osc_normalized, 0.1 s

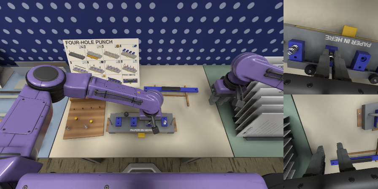R 410 -324 217, 0 0 -100, 0 100 0, 29. L 371 -39 74, 0 0 -100, 0 100 0, 12. Base. Head 0 57. Camera 120 0 721, 54 0 -84, 0 -100 0

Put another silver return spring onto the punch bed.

[0.000, 0.000, 0.000, 0.000, 0.000, 0.000, 0.36, 0.000, 0.000, 0.000, 0.000, 0.000, 0.000, 0.42, 0.000, 0.000, 0.000, 0.000, 0.000]
